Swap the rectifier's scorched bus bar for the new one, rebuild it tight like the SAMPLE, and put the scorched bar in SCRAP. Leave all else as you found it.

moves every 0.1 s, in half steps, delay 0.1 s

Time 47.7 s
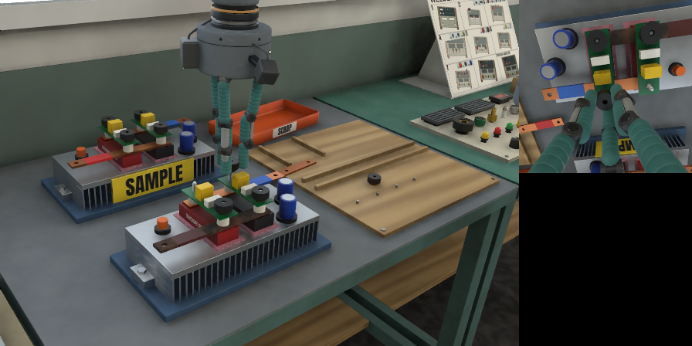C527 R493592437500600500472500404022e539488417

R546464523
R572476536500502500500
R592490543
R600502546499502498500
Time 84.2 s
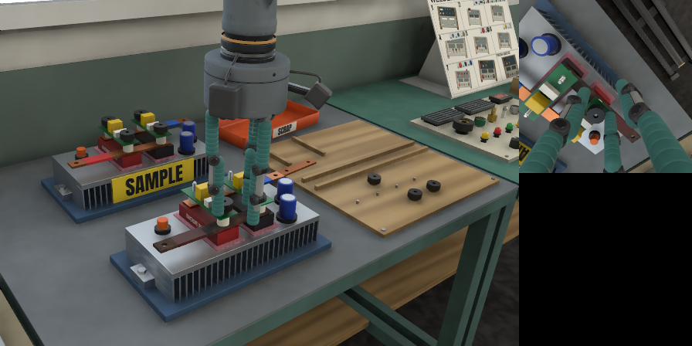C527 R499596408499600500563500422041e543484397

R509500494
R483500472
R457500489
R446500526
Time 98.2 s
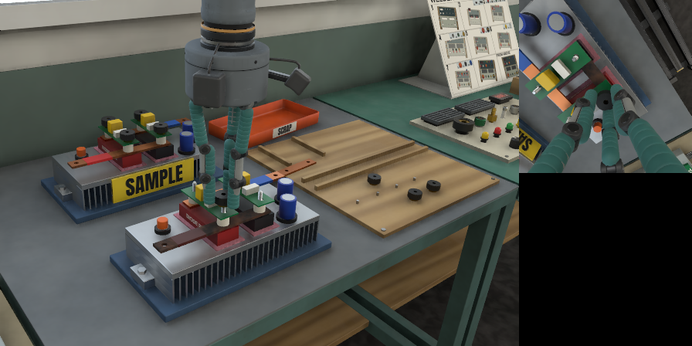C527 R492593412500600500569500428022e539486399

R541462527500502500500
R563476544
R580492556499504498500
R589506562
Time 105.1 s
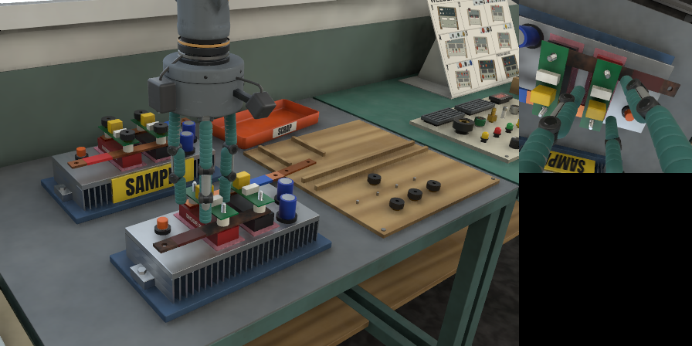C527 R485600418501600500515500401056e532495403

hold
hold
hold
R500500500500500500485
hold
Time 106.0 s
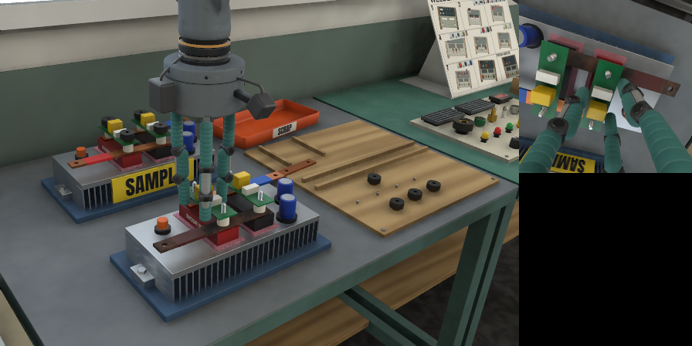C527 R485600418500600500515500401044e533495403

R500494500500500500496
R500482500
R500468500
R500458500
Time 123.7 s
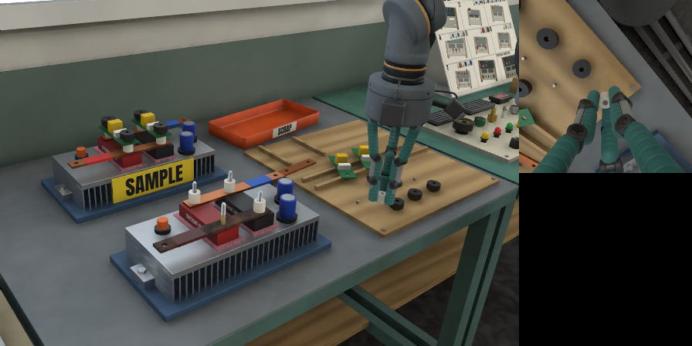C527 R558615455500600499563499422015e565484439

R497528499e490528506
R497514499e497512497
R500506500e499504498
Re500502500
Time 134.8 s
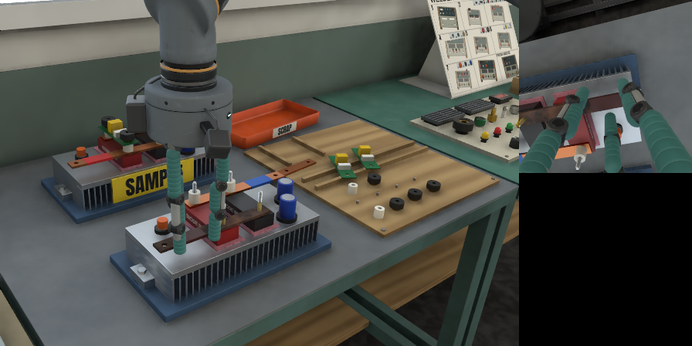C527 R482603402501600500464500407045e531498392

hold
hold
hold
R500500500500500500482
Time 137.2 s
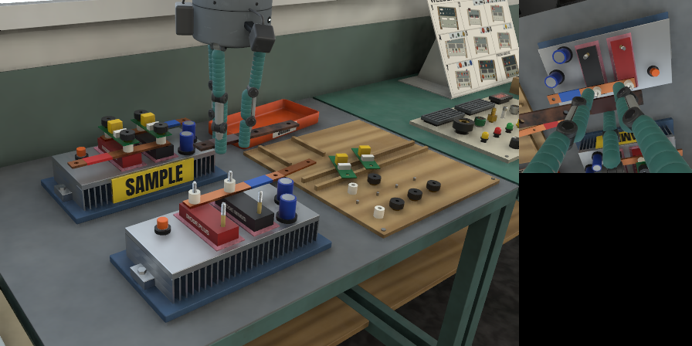C527 R493580432500600500464500407031e543485407

R535496600
R535498600
R537502599
R537506599
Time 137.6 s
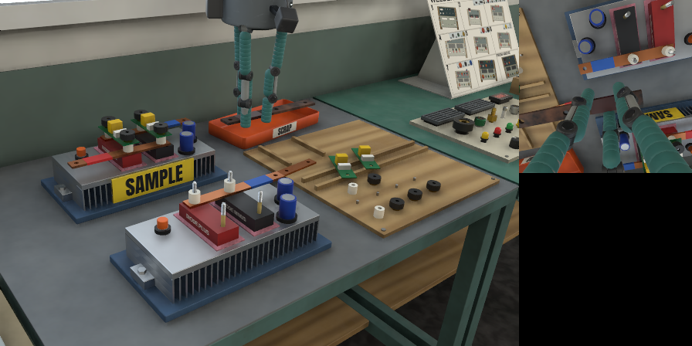C527 R501579453500600500464500407031e546485420

R535510600
R535512600
R535516600
R536522597
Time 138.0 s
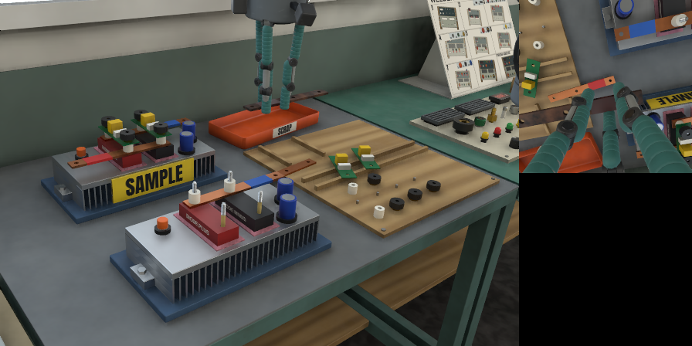C527 R510582475501600499464500407031e549488435

R536530596
R535536594
R534544592503500501500
R529554585
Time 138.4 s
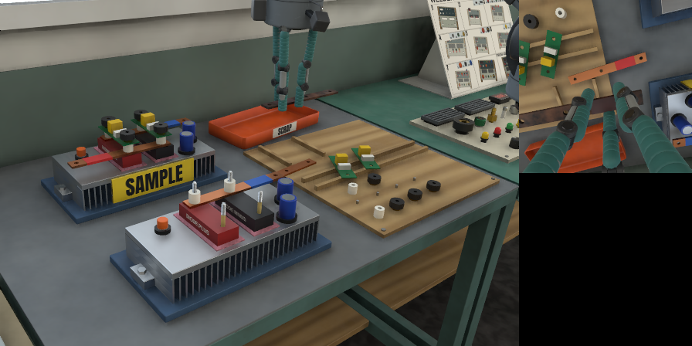C527 R518589495501600499464500407031e551494450

R525566574
R522580560
R514590542
R508588525
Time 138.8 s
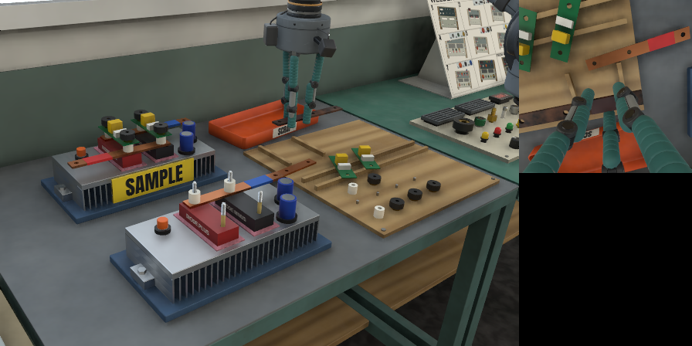C527 R524604510501600499464500407031e553506464

R502572510
R498552501
R499534498
R499518498
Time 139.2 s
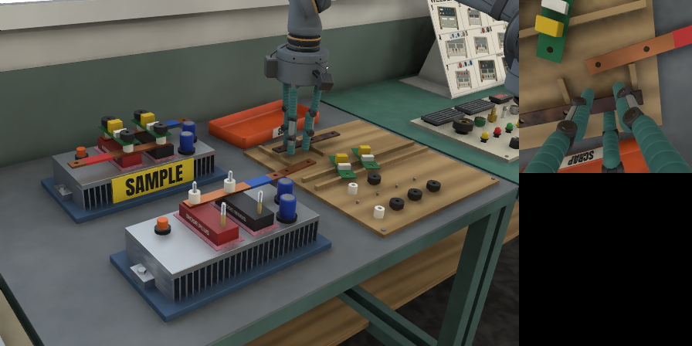C527 R524619512501600500464500407031e552516469

hold
R499502498
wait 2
R499502498498500501511
hold
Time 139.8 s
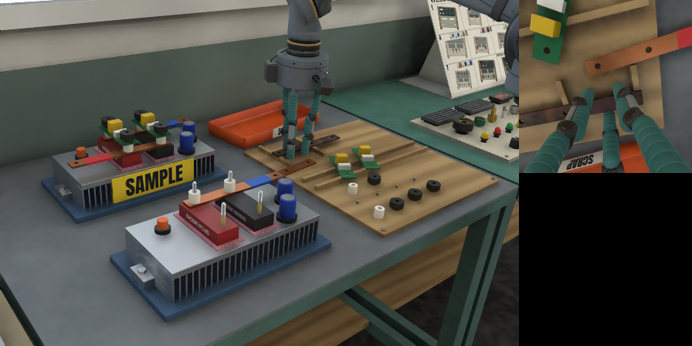C527 R524620512500600501464501407031e552518469

R500502500
hold
R500492500
R500470500
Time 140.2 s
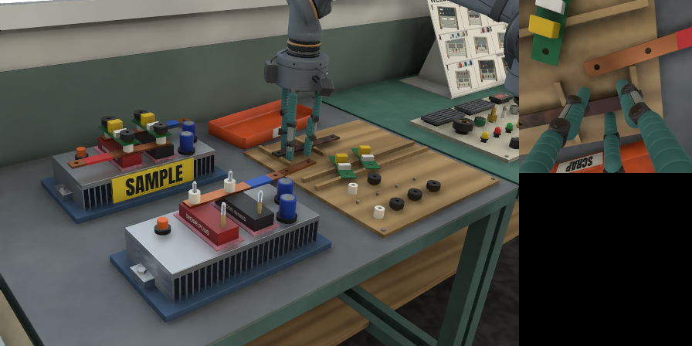C527 R524621512500600500464500407042e552518469

R497454493
R490454474500498500500
R479468448500496500500
R467484423499492498500e476472440
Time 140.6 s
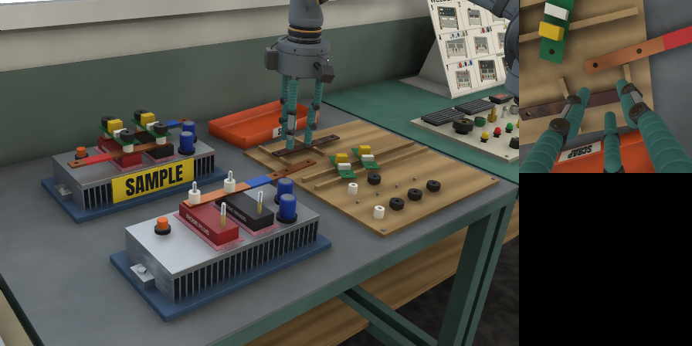C527 R523613510500600500465500406042e552512466

R462496410499492498500e471482432
R463506405499492498500e471486432
R469510416500492500500e476488440
R476510434500494500500e482488455
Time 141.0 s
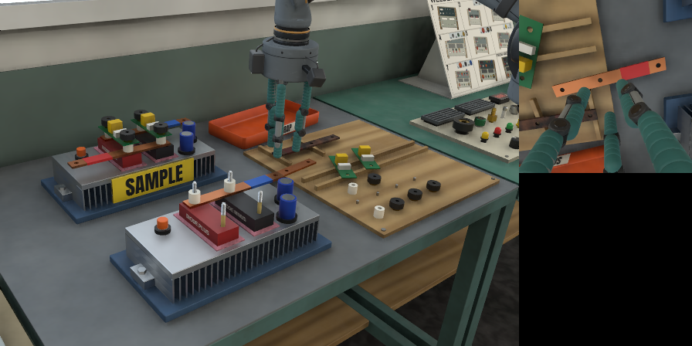C527 R515611492500600500470500405042e547507452

R483506457499496498500
R490502480
hold
hold
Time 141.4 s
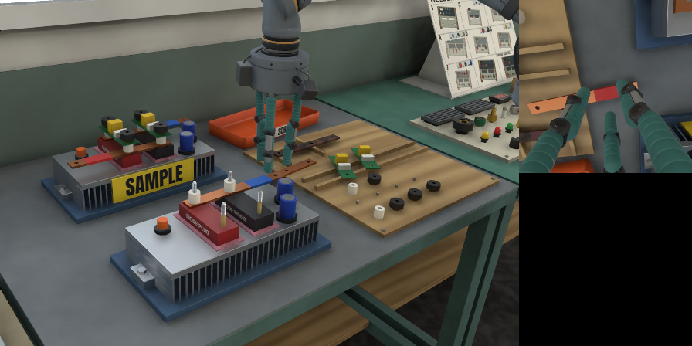C527 R511613482500600500473500404042e544505446

hold
hold
R498526501
R499548503
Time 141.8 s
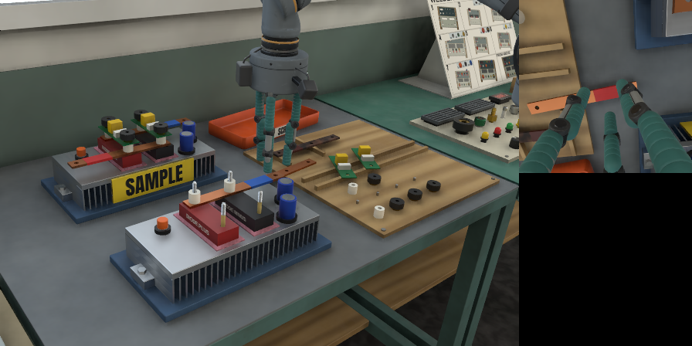C527 R511613482500600500473500404042e543505446

R499550503
R499536503
R501518502
R500506500
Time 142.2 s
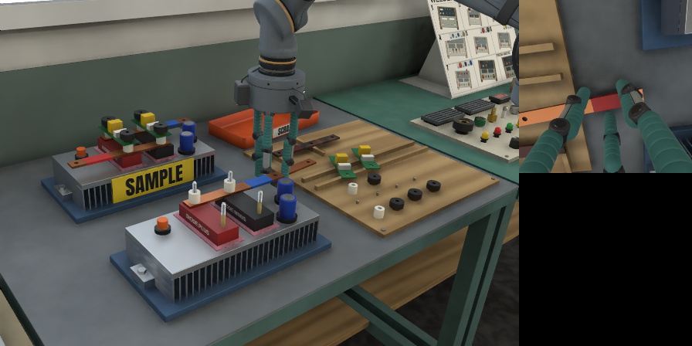C527 R511622482501600499473500404042e542512448

hold
R500500500
hold
hold
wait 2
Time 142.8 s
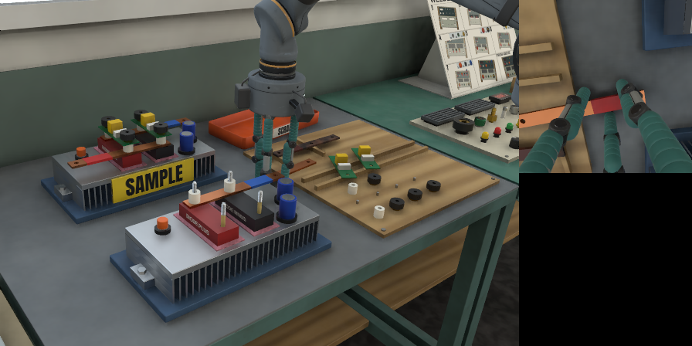C527 R511623482500600500473500404042e542512448

hold
R500498500500500500485
hold
hold
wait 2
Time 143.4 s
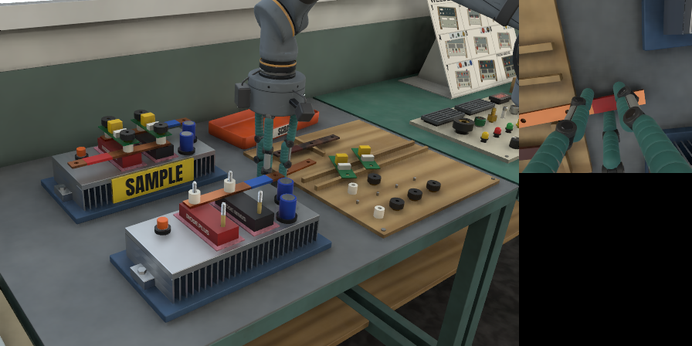C527 R511622482500600500473500404032e542512448

hold
R500490500500500500494
R500470500
R501444502
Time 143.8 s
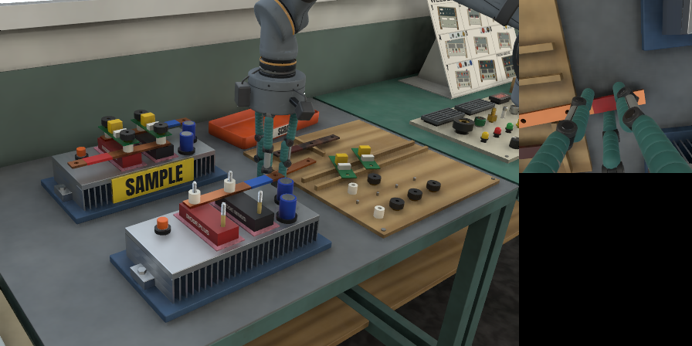C527 R511621482500600500473500404031e542512448

R501422502
R500408500500500500500
R500406500
R497412486
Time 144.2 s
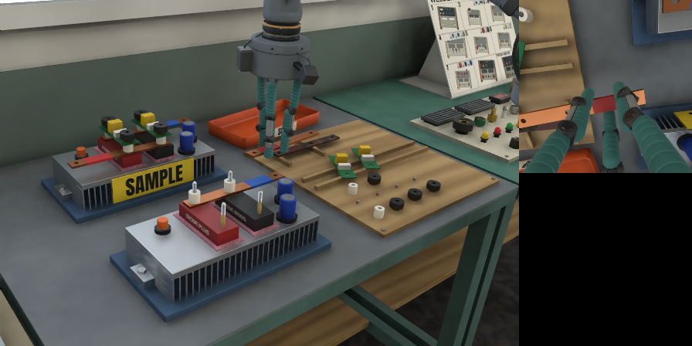C527 R511604483499600500473500404031e545502445

R488424464
R476442434499502498500
R469460411499504498500
R464472398
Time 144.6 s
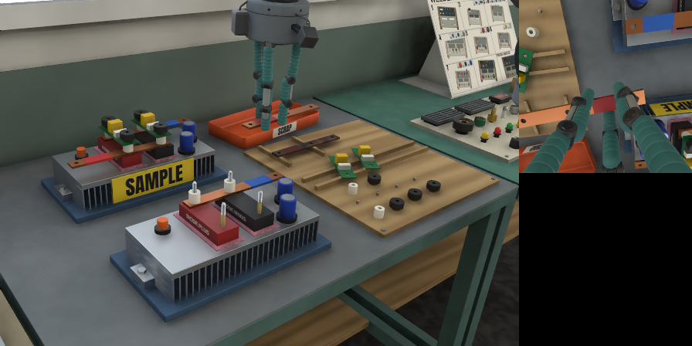C527 R508589473500600500472500404031e547492437

R464482394499504498500
R464488394
R464492392500504500500
R464496392500504500500
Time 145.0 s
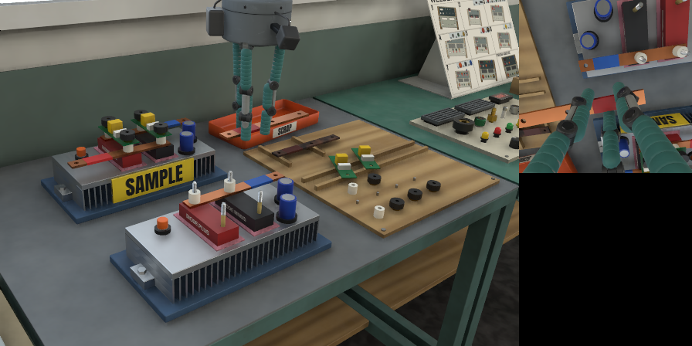C527 R499585450500600500469500405031e544488422

R464500392500504500500
R464502394
R464504394500502500500
R465504395500504500500
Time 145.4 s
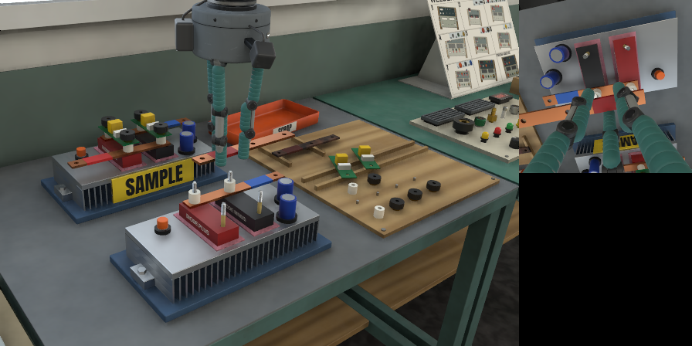C527 R491586427500600500467500406031e541487407

R465508395500504500500
R468510409
R478510433498502501500
R487508462498502501500
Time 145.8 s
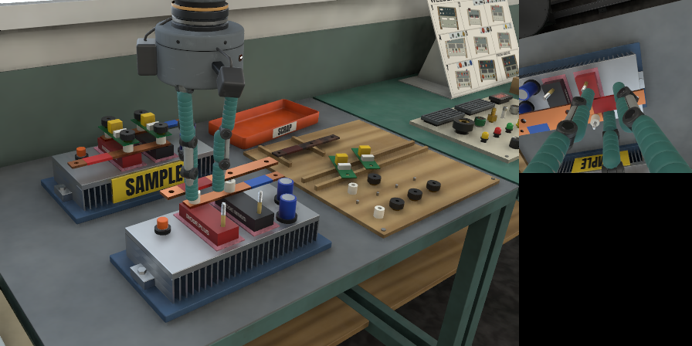C527 R484587406500600500465501406031e537490395

R494504485
hold
hold
hold
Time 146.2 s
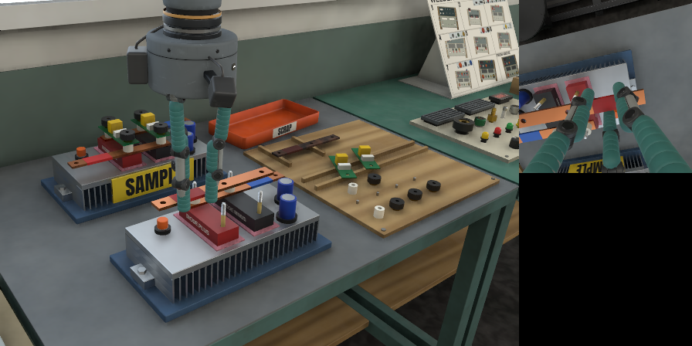C527 R482588403500600500464500407031e536491392

R500514500
R501528502
R501528502
R500520500
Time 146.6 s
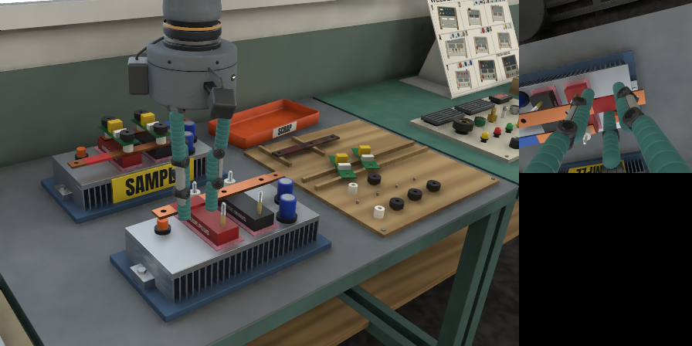C527 R482592403500600499464500407031e535493392

R500514500
R500512500
R500512500
R500516500
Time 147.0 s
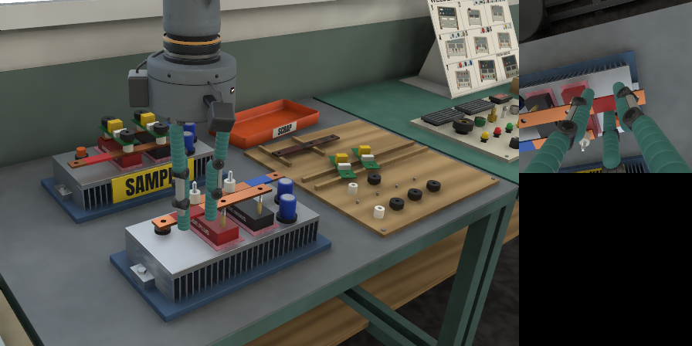C527 R482596403500600500464500407031e534494392

R502522499
R502530499
R500530500
R499526503
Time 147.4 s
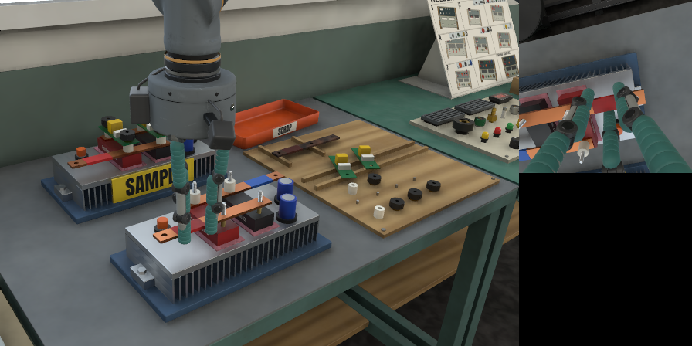C527 R483601403500600499464500407031e532497392

R501516502
hold
hold
hold
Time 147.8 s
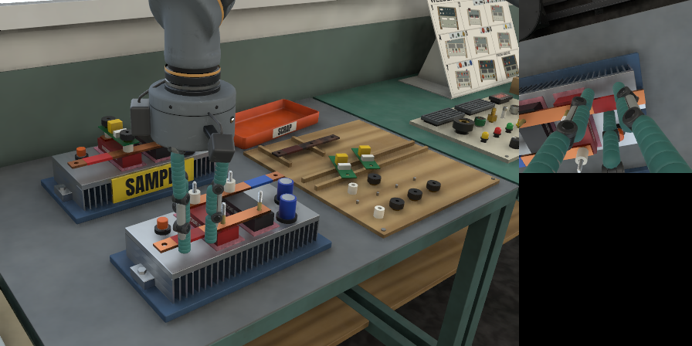C527 R482604403500600500464500407031e531499392

hold
R500500500500502500510
R500500500500502500509
R500500500500500500500
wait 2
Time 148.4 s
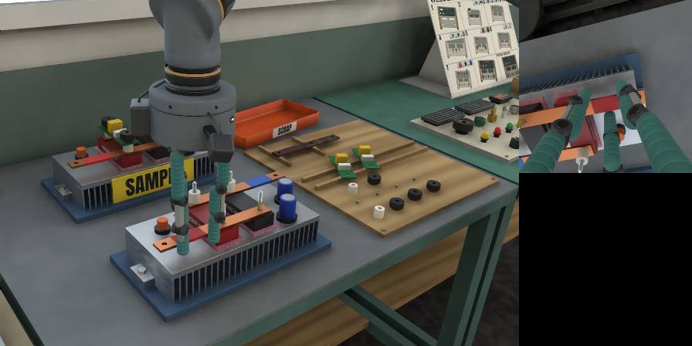C527 R482604403500600500463500407040e531499392

hold
R500490500
R500472500
R500452500
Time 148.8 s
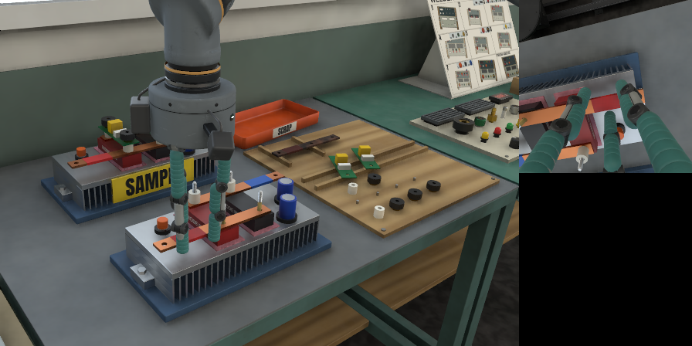C527 R482603403500600500463500407040e531498392

R500436500
R508434510500496500500
R523446525500488500500
R542464548499480498500
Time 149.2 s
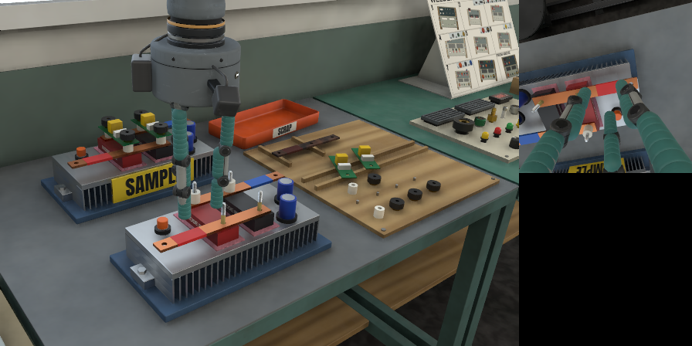C527 R484589404499600500466500406040e536492392

R561482568499472498500
R570496580500468500500
R573504581500468500500
R573508581501468497500
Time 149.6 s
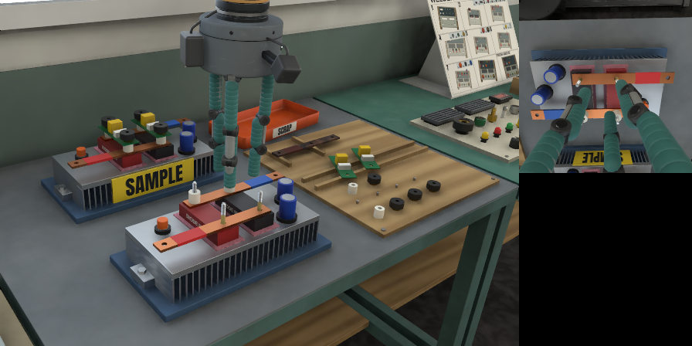C527 R497586419499600500486500401040e544484399

R572514579501468497500
R570518580499466498500
R572520579500466500500
R572522579500468500500e527498547
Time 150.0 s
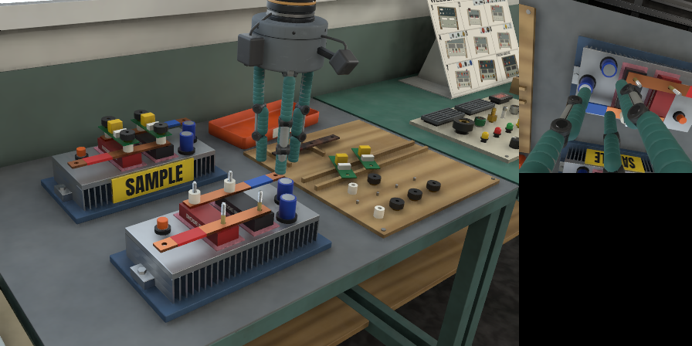C527 R513589436499600500511500401040e551480409

R572524579501468497500
R569526578501468497500
R568530579502468499500
R569534578500468500500
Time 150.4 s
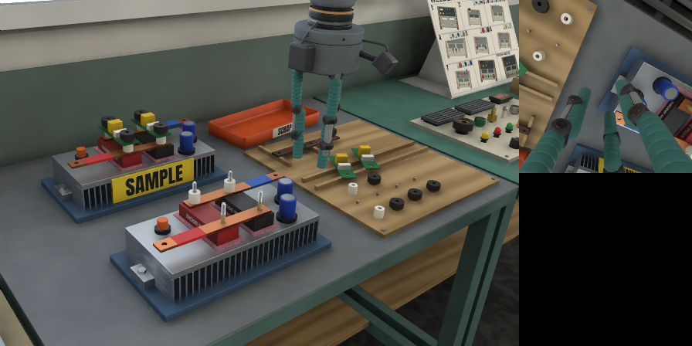C527 R528595453500600500535500406040e557480421

R569536576500468500500
R565542573502470499500
R561546568502474499500
R549548554502478499500
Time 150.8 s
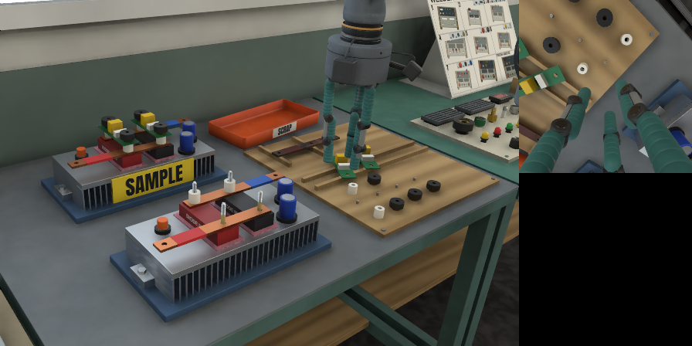C527 R543604468500600500555500417040e562482436

R531544535502486499500
R516532518502492499500
R504514505
hold
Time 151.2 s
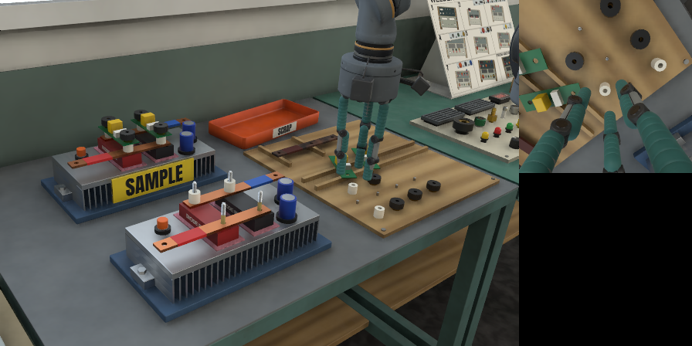C527 R549612475500600500563500422040e563488447

hold
hold
R500522500500500500491
R500542500
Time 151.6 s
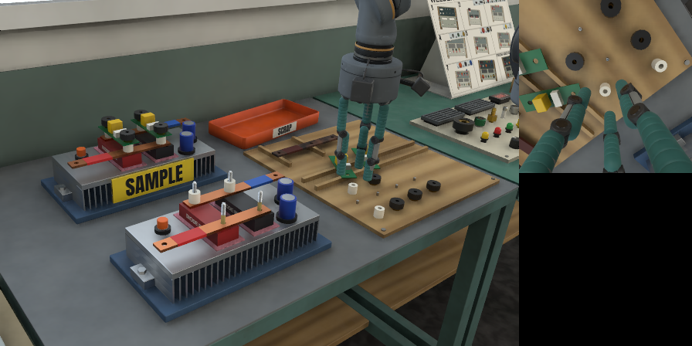C527 R549612475500600500563500423040e563488447

R500544500
R500530500
R500516500
hold
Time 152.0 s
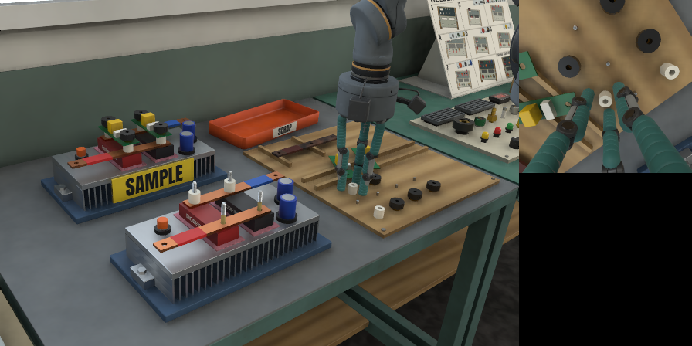C527 R549620475500600500563500423031e561494451

hold
hold
R500500500500502500482
hold
R500500500500500500500
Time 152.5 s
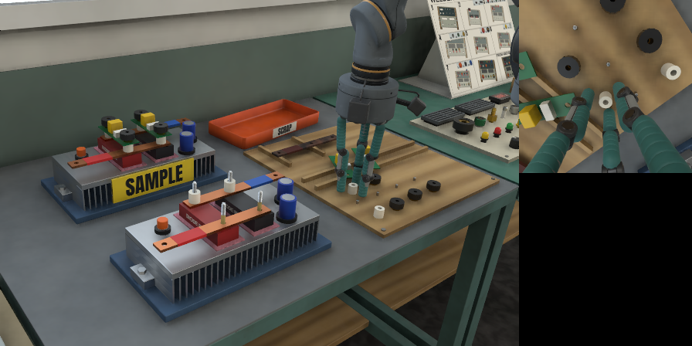C527 R549621475500600500563500422030e561494451

hold
hold
hold
R500494500500500500496
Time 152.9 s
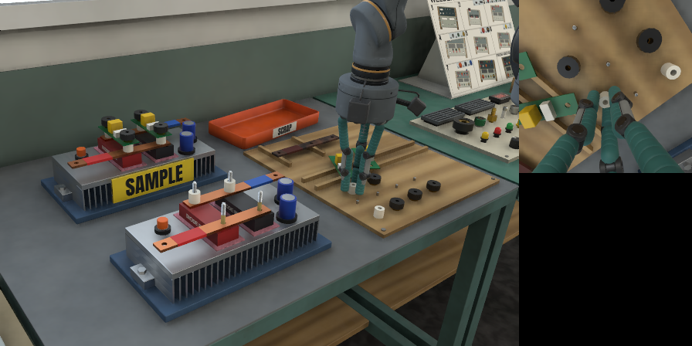C527 R549621475500600500563500422016e561494451

R500466500
R497436497
R486422480
R469424460
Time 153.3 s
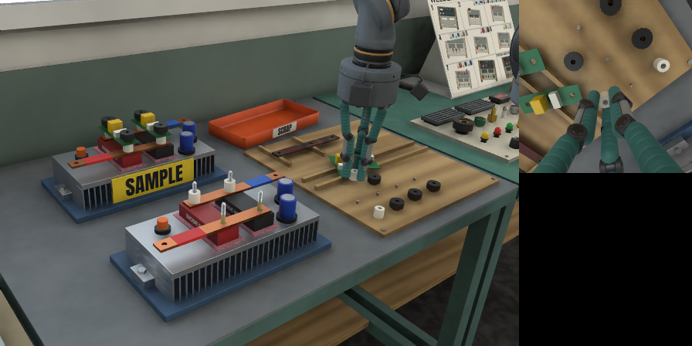C527 R549611475500600501563501422016e563489447

R450434440
R438444425
R434452419
R433458417
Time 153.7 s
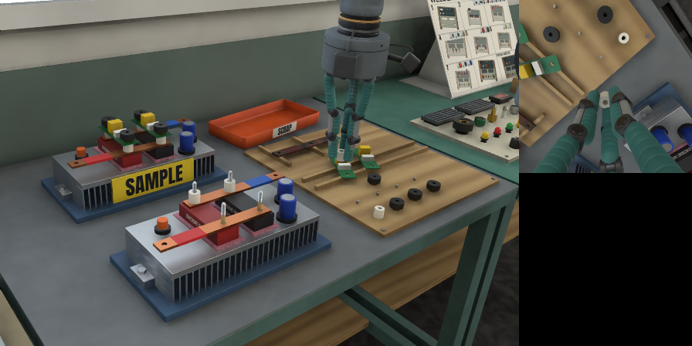C527 R538597462500600501563501422016e562480432

R432464415
R430468416
R429472414
R429476414
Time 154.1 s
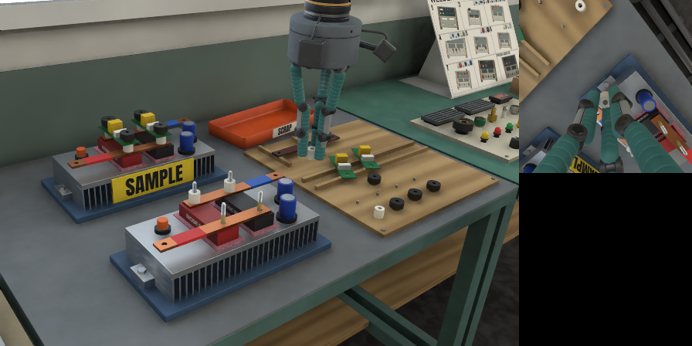C527 R523590444500600501563500422015e557477417

R430482416
R434488421
R447500437
R465512456
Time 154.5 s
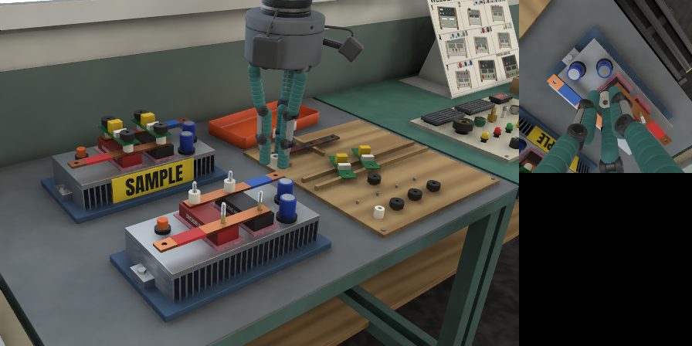C527 R508586426500600501563500422015e552478405

R483510479
hold
hold
R501500502
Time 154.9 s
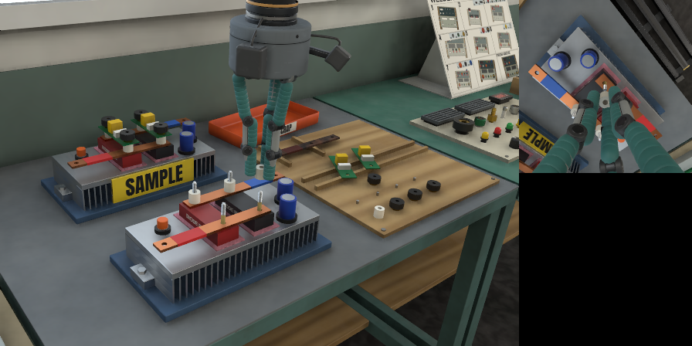C527 R504588422500600500563500422015e549480403

hold
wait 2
R498502501
hold
hold
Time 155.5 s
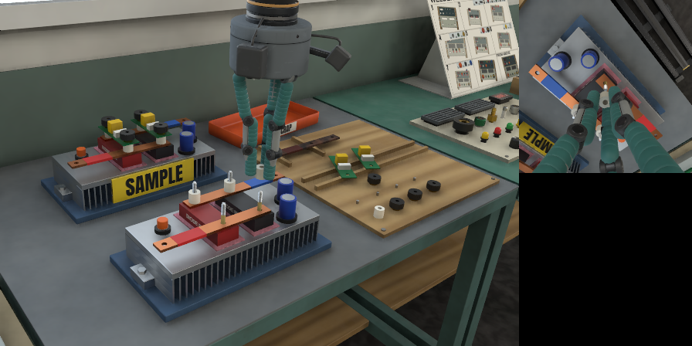C527 R504588422500600500563500422015e549480403

hold
hold
R502510499
R502524499
